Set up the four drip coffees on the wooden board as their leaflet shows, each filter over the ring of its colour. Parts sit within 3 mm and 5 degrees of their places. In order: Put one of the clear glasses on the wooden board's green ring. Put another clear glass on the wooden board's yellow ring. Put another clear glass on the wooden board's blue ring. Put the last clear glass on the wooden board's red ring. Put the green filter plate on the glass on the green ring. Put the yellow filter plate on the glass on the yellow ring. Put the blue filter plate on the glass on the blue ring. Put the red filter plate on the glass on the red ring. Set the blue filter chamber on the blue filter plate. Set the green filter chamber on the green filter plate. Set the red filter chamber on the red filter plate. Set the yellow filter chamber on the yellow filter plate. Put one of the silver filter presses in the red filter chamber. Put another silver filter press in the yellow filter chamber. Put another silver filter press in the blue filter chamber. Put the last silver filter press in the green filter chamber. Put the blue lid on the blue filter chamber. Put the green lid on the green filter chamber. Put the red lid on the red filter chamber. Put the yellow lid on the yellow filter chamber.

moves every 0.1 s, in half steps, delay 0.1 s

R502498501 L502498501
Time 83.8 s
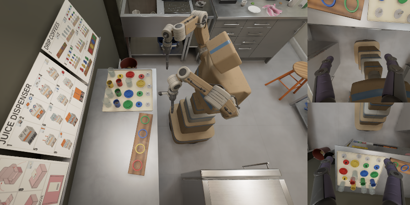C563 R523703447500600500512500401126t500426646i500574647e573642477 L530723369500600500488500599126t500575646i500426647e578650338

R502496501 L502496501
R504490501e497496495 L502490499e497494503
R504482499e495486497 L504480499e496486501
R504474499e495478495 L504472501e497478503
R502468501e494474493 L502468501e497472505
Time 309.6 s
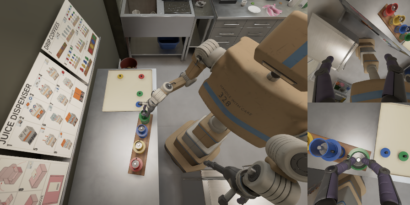C563 R485738357458591494486500599013t500485646i500514646e561699403 L562643250500600500438500578126t500575646i500426647e619571249

R494470522500504500500
R487480545500506500500
R480506565502506501500
R474532580502508501500i500501500
R471546584500508500500
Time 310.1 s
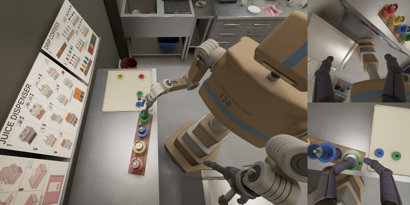C563 R482735366458591495489500599025t500479646i500520646e565700397 L562643249500600501438500578126t500575646i500426647e619571249

R470550582500508500500
R470554574e487498512
R471562570503504503500e481498528
R476568558501504502500e482496532
R483568546
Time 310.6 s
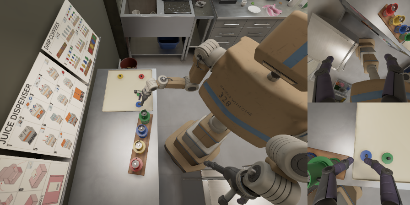C563 R473750386458591498495500600025t500479646i500521646e565700394 L562643249500600501438500578126t500575646i500426647e619571249

R491562527501502502500
R495550514
R500534506
R503522503
R502510501
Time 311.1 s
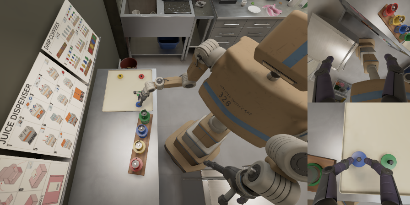C563 R470766394458591498497500600025t500479646i500521646e561700399 L562643250500600500438500578126t500575646i500426647e619571249

hold
hold
hold
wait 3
R502504501
R502514501
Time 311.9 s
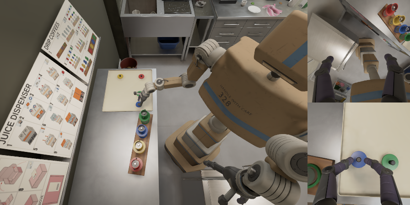C563 R470768394458591498497500600025t500479646i500521646e561699400 L562643250500600500438500578126t500575646i500426647e619571249

R504518499
R504516499
R504514499
R502512499
R502508499
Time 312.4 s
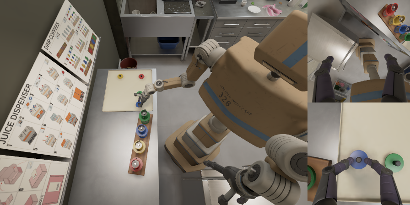C563 R470774394458591498497500600025t500479646i500521646e560699400 L562643250500600500438500578126t500575646i500426647e619571249

R504504499
hold
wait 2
Rt500504500i500495500
hold
Rt500504500i500495500
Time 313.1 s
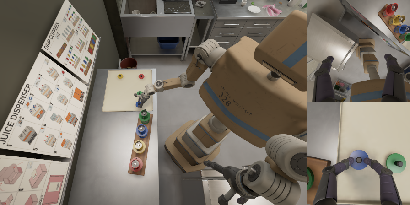C563 R470775394458591498497500600021t500481646i500519647e559699399 L562643250500600500438500578126t500575646i500426647e619571249

Rt500504500i500495500
Rt500504500i500495500
Rt500504500i500495500
Rt500501500i500497499
Rt500504498i500492496
hold
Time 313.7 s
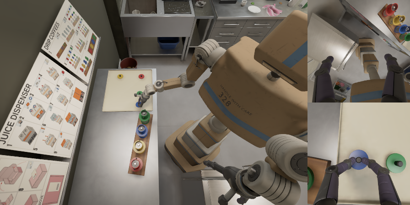C563 R470775394458591498497500600013t500485646i500514647e559699399 L562643250500600500438500578126t500575646i500426647e619571249

Rt500507498i500491497
Ri500492498
hold
Ri500491497
R502490501
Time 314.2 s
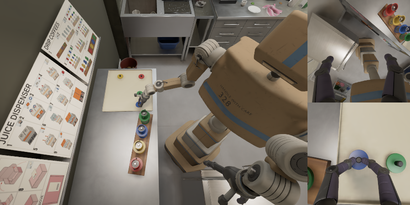C563 R470775394458591498497500600011t500486646i500514647e559699399 L562643250500600500438500578126t500575646i500426647e619571249

R502478501
R502460499
R503440497e509502504
R502422491500498500500
R501406487
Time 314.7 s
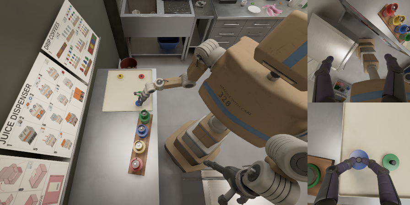C563 R471767394458591498497500600011t500486646i500514647e562700400 L562643250500600500438500578126t500575646i500426647e619571249

R503398479500496500500
R506398467499494498500
R507408455501494498500
R509416440501492498500
R513428426499488498500
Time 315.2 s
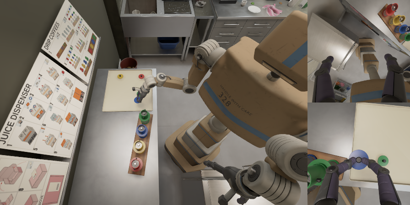C563 R471742386458591497492500600011t500486646i500514647e562700388 L562643249500600500438500578126t500575646i500426647e619571249

R516444413499484498500
R518462406499484498500
R521478401500484500500
R521490399500484500500
R521494399498482501500
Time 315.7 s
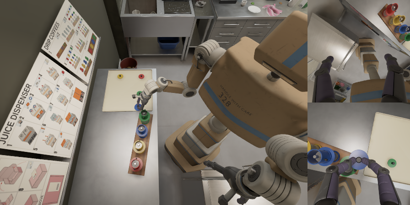C563 R475729362459591492479499598011t500486646i500514647e559700384 L562643249500600500438500578126t500575646i500426647e619571249

R521496399498482499500e474494486
R518498404498484499500e469492484
R517502415498486501500e468492490
R513504434499490502500e473494493
R512506451496492501500e480496495
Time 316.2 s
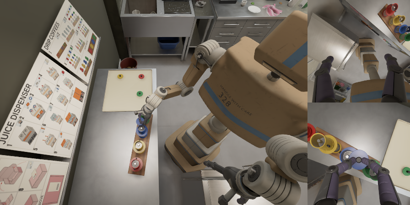C563 R480729336461591487465499594011t500486646i500514647e551699384 L562643249500600500438500578126t500575646i500426647e619571249

R509508471
R504506484498498501500
hold
hold
hold
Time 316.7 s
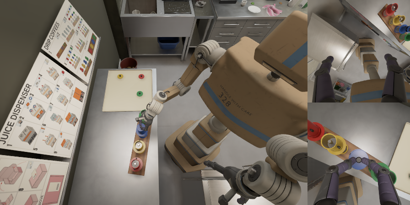C563 R481731329461591484462500592011t500486646i500514647e548698384 L562643249500600500438500578126t500575646i500426647e619571249

R504498501
hold
hold
hold
R502504501500498500500
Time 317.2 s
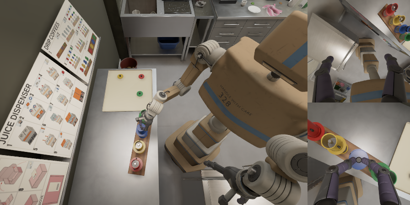C563 R481732329461591484462500592011t500486646i500514647e548698384 L562643249500600501438500578126t500575646i500426647e619571249

R505514503
R505516503
R502512501
R502508501
R502504501
